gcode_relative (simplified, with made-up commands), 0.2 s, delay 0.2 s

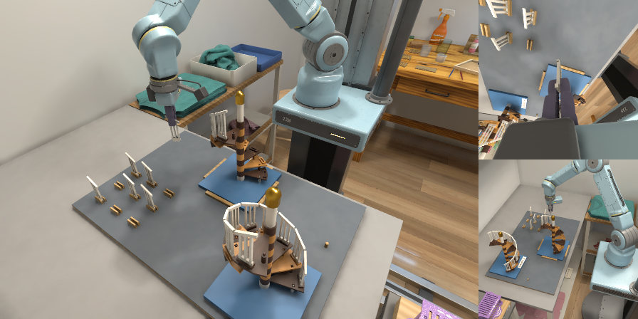R 547 -205 203, 1 1 -100, -86 -52 -1, 3. Base. Camera 939 286 566, -63 -45 -64, -57 82 -1

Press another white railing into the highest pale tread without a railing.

G91 G1 X-22.6 Y16.9 Z8.8 A-0.2 B-0.2 C13.1 S0.0
